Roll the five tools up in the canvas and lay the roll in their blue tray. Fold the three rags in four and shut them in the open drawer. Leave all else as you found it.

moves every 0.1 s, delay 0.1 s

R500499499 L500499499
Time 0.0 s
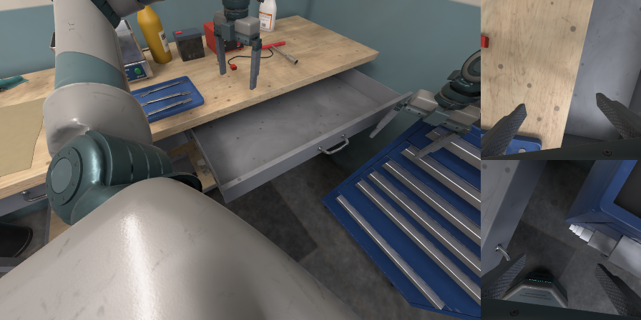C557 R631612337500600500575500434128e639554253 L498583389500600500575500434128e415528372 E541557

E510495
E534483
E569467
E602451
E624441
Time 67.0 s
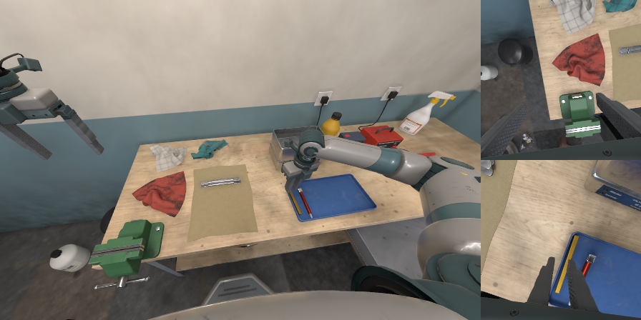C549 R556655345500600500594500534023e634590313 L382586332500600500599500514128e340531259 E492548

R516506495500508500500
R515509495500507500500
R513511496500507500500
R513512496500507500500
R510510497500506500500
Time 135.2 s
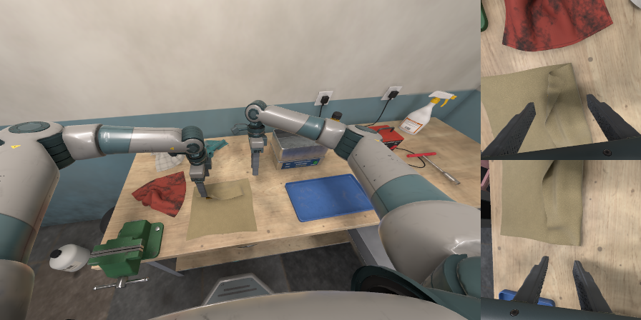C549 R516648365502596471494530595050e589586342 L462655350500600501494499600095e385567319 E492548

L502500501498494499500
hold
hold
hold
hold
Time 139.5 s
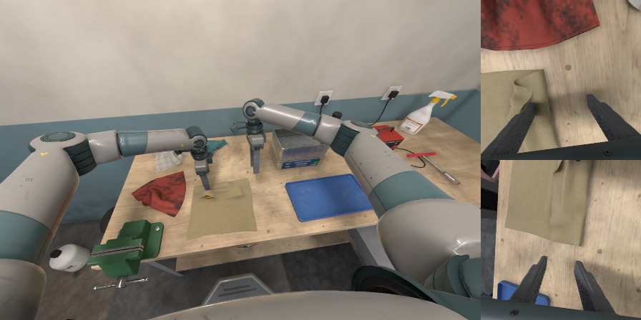C549 R517647366505594467487534593050e586584344 L459668366501600499486501599095e391576321 E492548

L501498494
L502498492
L502498489
L502499487
L502499485
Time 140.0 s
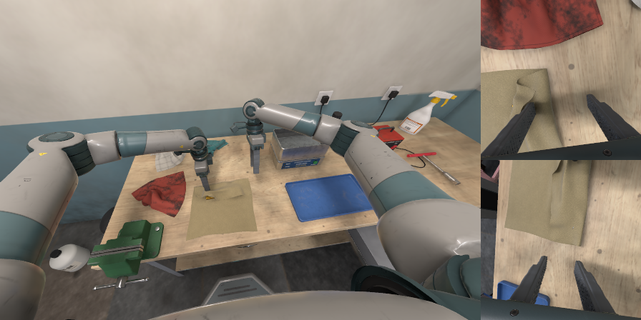C549 R517647366505594467487534593050e586584344 L460668364501600499486501599095e390576321 E492548

L503499483
L503499483
L503499483
L503500484
L503500484
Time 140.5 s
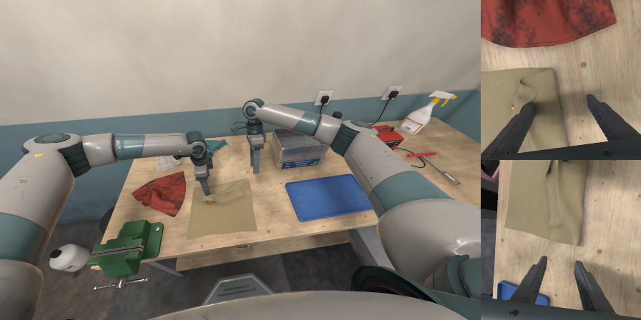C549 R517647366505594467487534593050e586584344 L461668358501600499485501599094e388576319 E492548

L504500486
L504500487
L505501488
L506502489
L506502491
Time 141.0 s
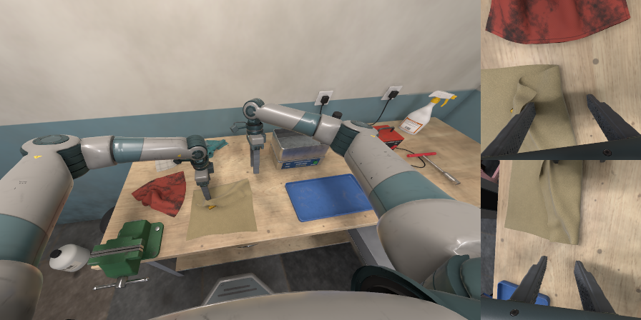C549 R517647366505594467487534593050e586584344 L462668353501600499485501599094e388577319 E492548

L505501492
hold
L501500496
hold
hold
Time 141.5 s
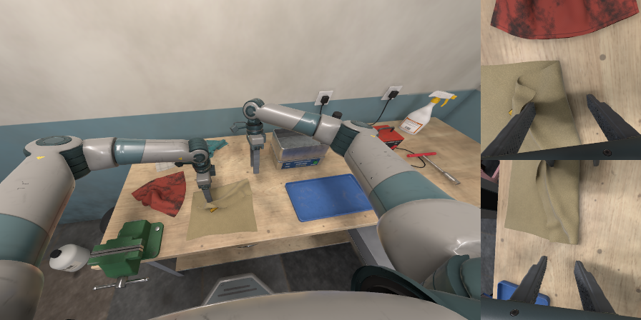C549 R517647366505594467487534593050e586584344 L464669350501600499485501599094e388577319 E492548

hold
hold
L500492499500501500500
R500499499501499501500 L500485500500503501500
R499499499502498501500 L500477500501504501500
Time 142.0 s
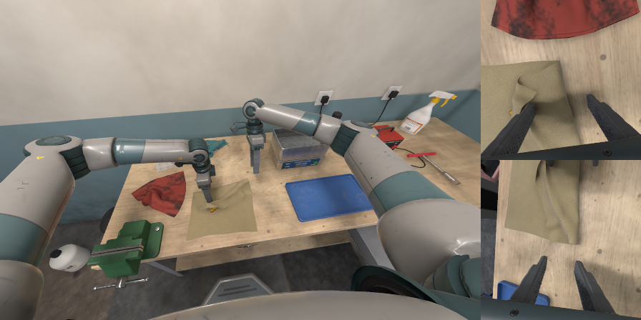C549 R517647366505594467487534593050e586584344 L464668350501600499486501599095e388577319 E492548

R499499498502498501500 L500474500501505501500
R499499498502498501500 L500477500501506500500
R499499498502498501504 L499482499501507500500
R498499499503498501500 L499488498500508500500
R498499498503497501505 L500493494500510500500
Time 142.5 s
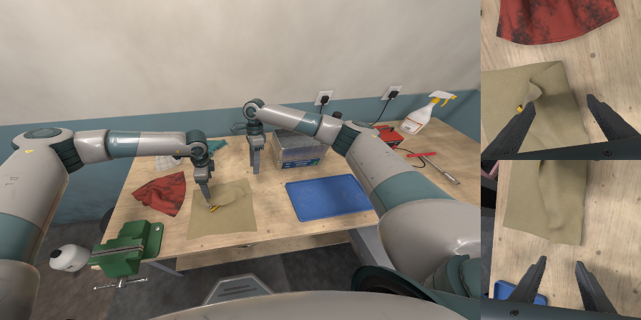C549 R516647366504595469484531594054e587584344 L464659351500600501494500600095e387572320 E492548

R497499498503497501500 L501496490500512500500
R497500497503497501504 L501498487500514500500
R496500497503498501500 L501498483500517500500
R496500496503498501504 L502498480500519500500e499495500
R496500496504498501500 L502498477500521500500
